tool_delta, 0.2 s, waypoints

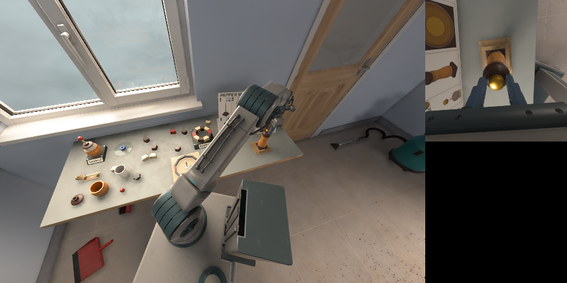R 331 616 577, -1 100 -1, 26 0 -97, 34. Base. Head -78 52. Camera 791, 0 78 62, 100 0 0

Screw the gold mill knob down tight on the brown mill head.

R500501500500500452500 B500500500
